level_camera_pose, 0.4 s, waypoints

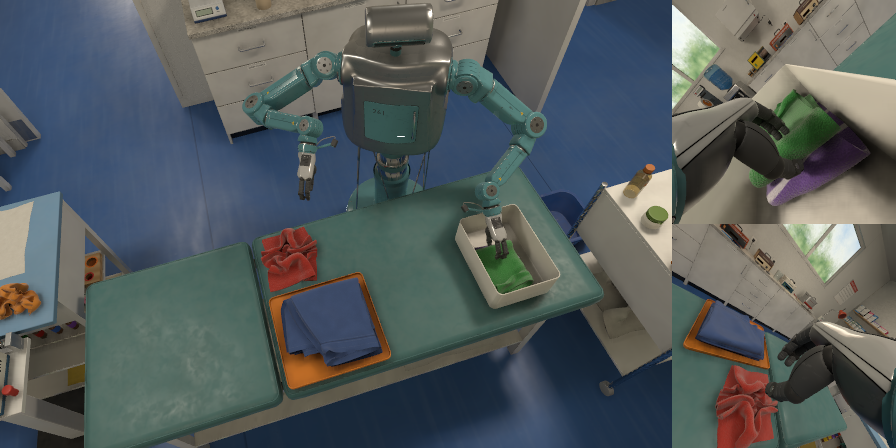R -182 1270 957, -6 95 -29, -21 -30 -93, 40, tips 15 20 124, 21 74 125, 4 75 125. L 477 1494 825, 8 96 -28, -27 30 92, 46, tips 15 -18 124, 21 -77 125, 4 -79 125. Base. Camera 2253, -6 84 54, 100 7 0
R454818489494595471479470407040t500500500i500500500m500500500 L619874456508596472473530592046t500500500i500500500m500500500 B500500500

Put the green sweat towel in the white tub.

L620874456509595469473532591034t500495500i500507500m500508500
